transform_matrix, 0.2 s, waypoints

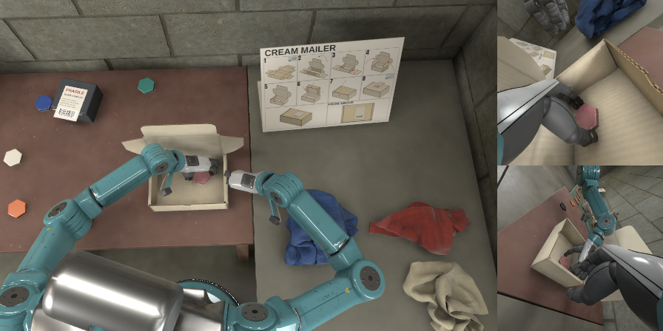R 465 -184 142, 31 4 -95, 18 98 10, 29, tips 15 25 124, 21 69 126, 4 69 126. L 516 -47 19, 0 0 -100, -37 93 0, 61, tips 15 -9 125, 21 -84 126, 4 -85 125. Base. Camera 96 -231 1384, 32 3 -95, 7 -100 0
right matrix: -0.935 0.180 0.307 0.465 0.201 0.979 0.039 -0.184 -0.294 0.098 -0.951 0.142; gripper: 0.029; thumb: 0.015 0.025 0.124; index: 0.021 0.069 0.126; middle: 0.004 0.069 0.126
left matrix: -0.931 -0.366 0.001 0.516 -0.366 0.931 0.002 -0.047 -0.002 0.002 -1.000 0.019; gripper: 0.061; thumb: 0.015 -0.009 0.125; index: 0.021 -0.084 0.126; middle: 0.004 -0.085 0.125
base: 0.000 0.000 0.000

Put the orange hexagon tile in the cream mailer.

right matrix: -0.934 0.180 0.307 0.465 0.201 0.979 0.039 -0.184 -0.294 0.099 -0.951 0.142
left matrix: -0.931 -0.366 0.001 0.516 -0.366 0.931 0.002 -0.047 -0.002 0.002 -1.000 0.025; gripper: 0.065; thumb: 0.015 -0.007 0.125; index: 0.021 -0.087 0.126; middle: 0.004 -0.087 0.125
